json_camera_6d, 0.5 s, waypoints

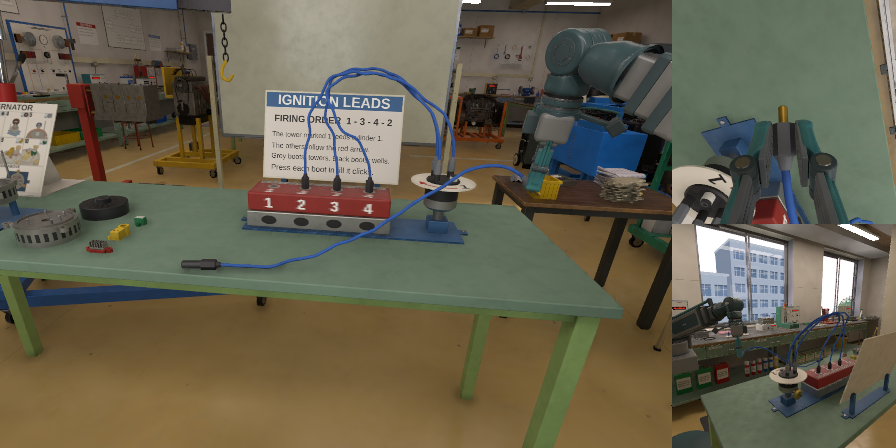R 387 -85 717, -2 85 53, -42 48 -77, 18. Base. Camera 389, 3 -92 -38
{"arm": {"position": [0.387, -0.085, 0.717], "rotation": [0.908, 0.238, -0.345, -0.418, 0.475, -0.774], "gripper": 0.018}, "base": [0.000, 0.000, 0.000]}

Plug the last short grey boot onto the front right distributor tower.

{"arm": {"position": [0.334, -0.149, 0.816], "rotation": [0.608, 0.764, -0.215, -0.662, 0.339, -0.669], "gripper": 0.000}, "base": [0.000, 0.000, 0.000]}
